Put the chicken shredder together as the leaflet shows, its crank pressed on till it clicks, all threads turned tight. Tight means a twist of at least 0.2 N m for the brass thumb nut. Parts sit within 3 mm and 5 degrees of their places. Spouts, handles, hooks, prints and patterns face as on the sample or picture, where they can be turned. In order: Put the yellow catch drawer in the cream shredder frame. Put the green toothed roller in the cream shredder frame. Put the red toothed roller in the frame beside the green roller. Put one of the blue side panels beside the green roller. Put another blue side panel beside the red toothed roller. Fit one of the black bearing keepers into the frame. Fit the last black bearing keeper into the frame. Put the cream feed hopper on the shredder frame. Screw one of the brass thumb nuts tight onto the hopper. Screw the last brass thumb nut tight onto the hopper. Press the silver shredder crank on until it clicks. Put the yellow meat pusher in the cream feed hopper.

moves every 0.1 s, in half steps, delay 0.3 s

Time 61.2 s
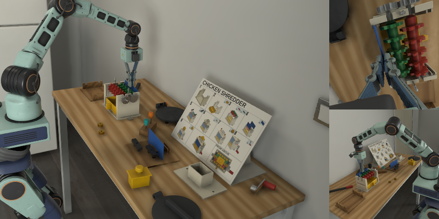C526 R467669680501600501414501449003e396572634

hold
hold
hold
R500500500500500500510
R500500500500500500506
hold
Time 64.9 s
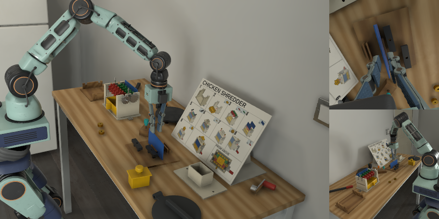C526 R502674575500600500410500457018e426567598

R502532501
R500528500
R500520500
R500510500
R500504500
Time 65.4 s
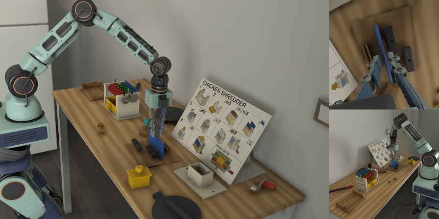C526 R503680576500600500410500457018e428569599

hold
R500500500500500500482
hold
hold
hold
hold
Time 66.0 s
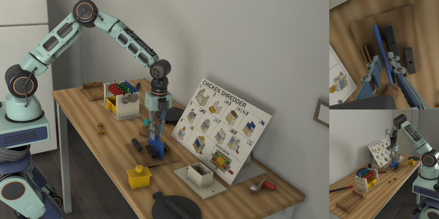C526 R503682576500600500410500457016e430570599

hold
hold
hold
R500486500
R500466500e486490505
R499436504
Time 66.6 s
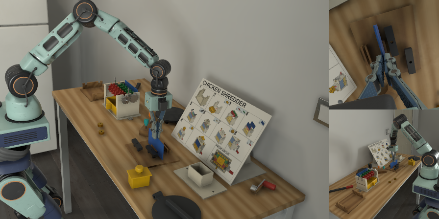C526 R503682576500600500410500457003e430570599

R494414511
R480406530500498500500
R465410553
R451428578
R443448592502498501500
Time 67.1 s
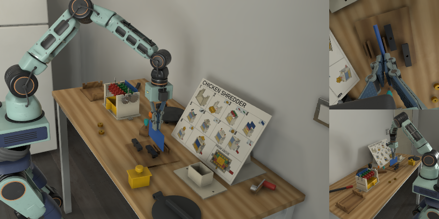C526 R502670577500600500410500457003e424566599

R438460599
R436462597500498503500
R438464599500496503500
R437466600
R437470600502498501500
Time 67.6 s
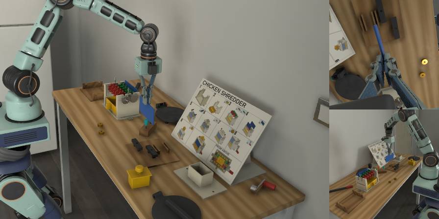C526 R489652597501600500410501456003e405554601

R436474602502496501500
R434482603
R434490603500498500500
R434496603500498500500e471500518
R436498602502496501500e475504524
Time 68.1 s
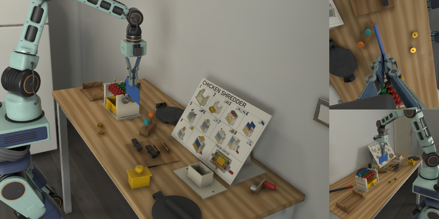C526 R471643624500600500412500453003e390549600

R436500602e478506526
R438500599502498501500
R446502585502498501500
R459506564
R475524536502498501500
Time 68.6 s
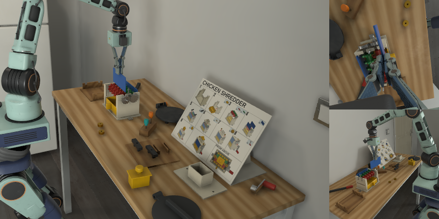C526 R453642652500600500413500451003e383549605

R491542516
R498546503
R500536500
R501520498
hold
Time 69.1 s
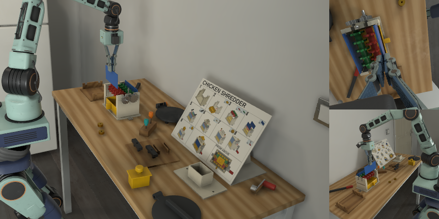C526 R444647667500600500414500449003e381552612

hold
hold
R500500500498500499500
R499504502
R500508503497500500500
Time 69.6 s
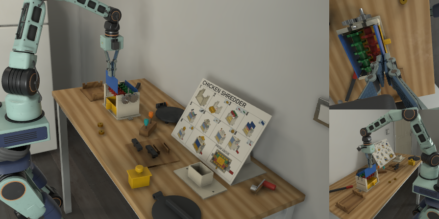C526 R444652667499600501414500449003e381553613

R500510500
R500510500
R500510500
R500510500
R500512500
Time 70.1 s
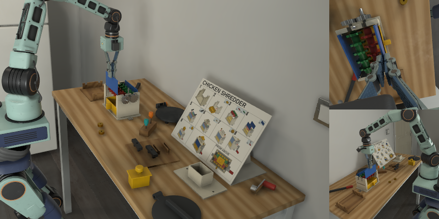C526 R444653667500600499414499449003e381553614

R501512498
R501510498
R500510500
R500510500
R500510500
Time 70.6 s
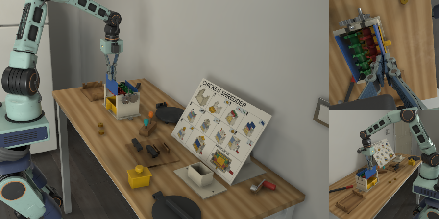C526 R444657667500600499414499449003e382554615

R500510500
R500510500
R500510500
R500512500
R500512500
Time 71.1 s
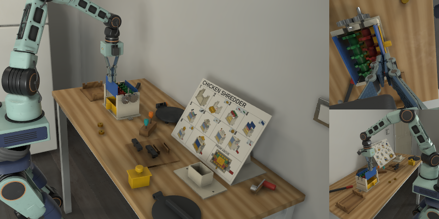C526 R444659667500600499414499450003e382555616

R500510500
R500510500
R498510499
R498510499
R500510500
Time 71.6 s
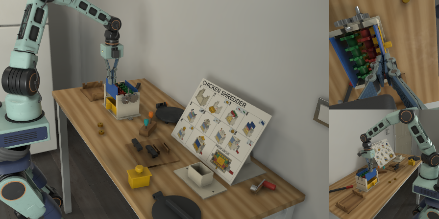C526 R444662667500600499414499449003e382555618

R500512500
R500512500
R500510500
R500510500
R500510500
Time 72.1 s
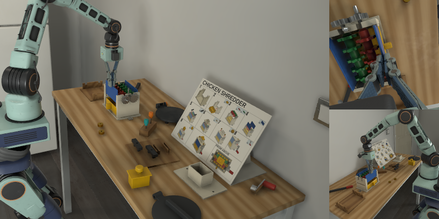C526 R444666667499600499414499449003e383556619

R500510500
R501510498
R501510498
R500510500
hold
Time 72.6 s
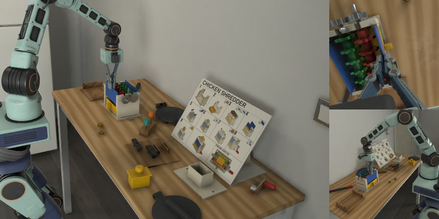C526 R444668667500600499414499449003e383557620

R500500500
hold
hold
hold
hold
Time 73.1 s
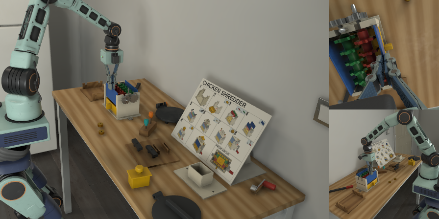C526 R444669667499600499414499449003e384557620

hold
R500500500498500499510
R499500502498500499506
hold
R500500500
R501494498
R500480500
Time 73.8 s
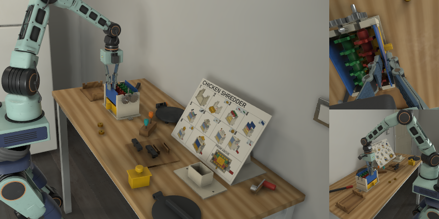C526 R444669667500600499414499449012e383557620

R501464496502500501522
R504448488
R514448468
R526466439500502500500
R537486415
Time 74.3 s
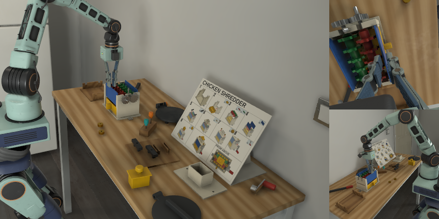C526 R444663666500600499414499449017e383556618

R546496397500504500500
R548502391
R550506387
R549512389498504499500
R548524391
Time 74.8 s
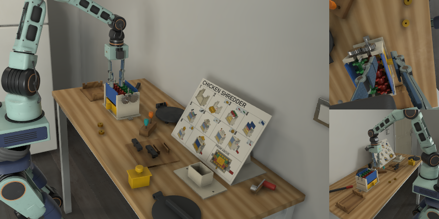C526 R453657646500600500413500451034e384550607

R546534392497504500500
R548538393
R547536395500502500500
R545534394501504498500e546516502
R545536394e552518501
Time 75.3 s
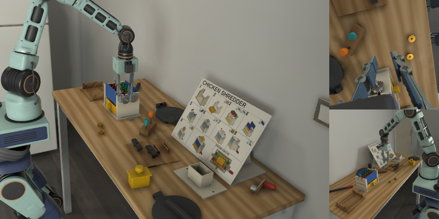C526 R466663616500600499411499454034e391549601

R548538393498504499500
R541544406
R530556430
R519558454
R510546480
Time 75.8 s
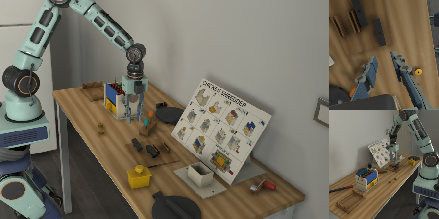C526 R479673587500600500410500457034e405554600

R502528494
R499514502
R499502502498502499500
hold
R500500500
